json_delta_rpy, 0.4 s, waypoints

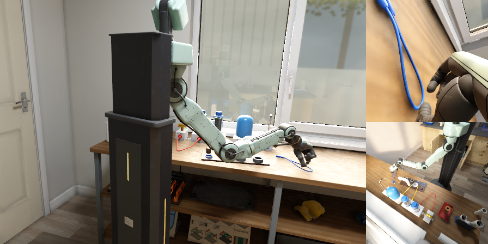R 653 -523 30, -2 -48 -88, 98 -16 7, 12, tips 22 34 129, 23 78 131, 8 53 90, -13 49 80. Base. Camera -767 -609 542, 82 53 -23, 55 -84 4

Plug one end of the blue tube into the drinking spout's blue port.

{"arm": {"position": {"x": 50.1, "y": 77.7, "z": 8.7}, "rotation": {"roll": 27.8, "pitch": -7.8, "yaw": -5.7}, "thumb": {"thumb_x": 0.0, "thumb_y": -0.7, "thumb_z": -0.1}, "index": {"index_x": -0.2, "index_y": 0.1, "index_z": -0.2}, "middle": {"middle_x": 0.0, "middle_y": 0.1, "middle_z": 0.2}, "ring": {"ring_x": -0.1, "ring_y": -0.3, "ring_z": -0.3}}, "base": {"forward": 0.1, "left": 0.0, "turn_left": 0.0}}
